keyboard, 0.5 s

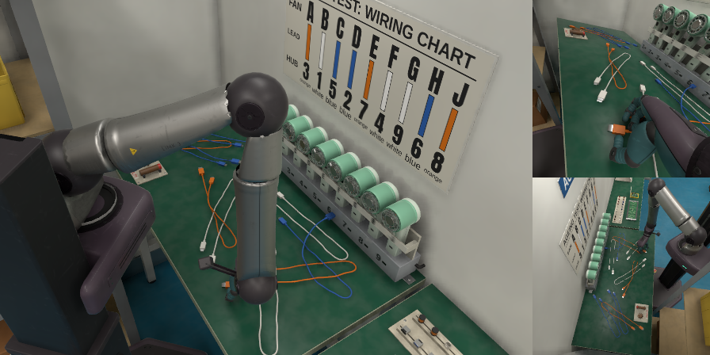R -69 902 647, -33 94 8, 20 -1 98, 16, tips 17 25 107, 17 68 107, 6 44 74, -10 41 66, -22 39 59. Base. Camera 901, 1 66 75, 100 -1 0

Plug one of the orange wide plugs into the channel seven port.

> f1 x7 thumb 0 5 0 index 1 -6 0
